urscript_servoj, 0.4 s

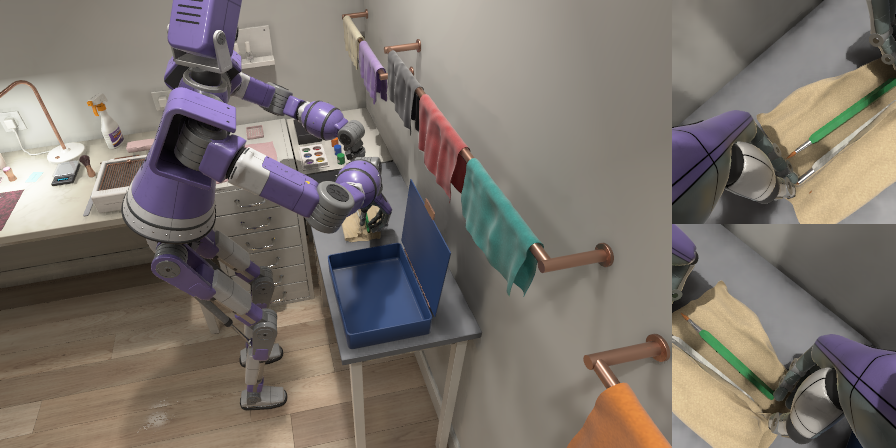R joints 81 22 -88 84 54 -71 63, 452 -18 770, -47 -1 -88, 88 9 -47, 14, tips 15 32 124, 21 62 125, 4 61 125, -13 62 122. L joints 62 40 -63 88 51 -70 36, 448 168 749, -47 -1 -88, -87 14 47, 0, tips 14 -42 125, 22 -51 126, 4 -51 126, -13 -47 121. Torso joints 459. Base. Camera 232 -1137 1757, 8 75 -65, 99 -16 -6
servoj([1.4127, 0.3807, -1.5431, 1.4633, 0.9425, -1.2378, 1.0923]) # right
rq_move(218) # right
set_thumb([0.015, 0.032, 0.124]) # right
set_index([0.021, 0.062, 0.125]) # right
set_middle([0.004, 0.061, 0.125]) # right
set_ring([-0.013, 0.062, 0.122]) # right
servoj([1.0805, 0.6940, -1.1026, 1.5394, 0.8942, -1.2228, 0.6368]) # left
rq_move(255) # left
set_thumb([0.014, -0.042, 0.125]) # left
set_index([0.022, -0.051, 0.126]) # left
set_middle([0.004, -0.051, 0.126]) # left
set_ring([-0.013, -0.047, 0.121]) # left
set_torso([0.459])
set_base([0.000, 0.000, 0.0000])

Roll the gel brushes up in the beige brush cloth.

servoj([1.4377, 0.3818, -1.5559, 1.4660, 0.9658, -1.2395, 1.0948]) # right
rq_move(217) # right
set_thumb([0.015, 0.032, 0.125]) # right
set_middle([0.004, 0.061, 0.126]) # right
set_thumb([0.016, -0.050, 0.123]) # left
set_index([0.021, -0.045, 0.124]) # left
set_middle([0.004, -0.048, 0.124]) # left
set_ring([-0.013, -0.048, 0.122]) # left
